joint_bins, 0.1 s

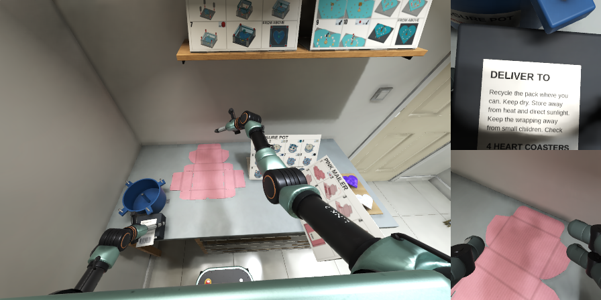R joints 51 -10 43 23 -53 58, 788 -29 1127, 59 47 -66, 55 -83 -11, 72, tips 0 -46 146, 12 44 147, -12 44 146. L joints -26 27 100 23 -48 103, 366 367 866, 42 0 -91, 11 -99 6, 121, tips 0 73 146, 12 -63 149, -12 -66 149. Torso joints 916. Base. Head -3 48. Camera 133 -8 1676, 67 -3 -75, -5 -100 0

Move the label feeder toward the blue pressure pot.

128 128 128 128 128 128 148 128 128 128 128 128 128 128 128 128 128 128 128 127 128 128 255 128 130 127 128 128 128 128 128 128 128 128 128 128 128 128
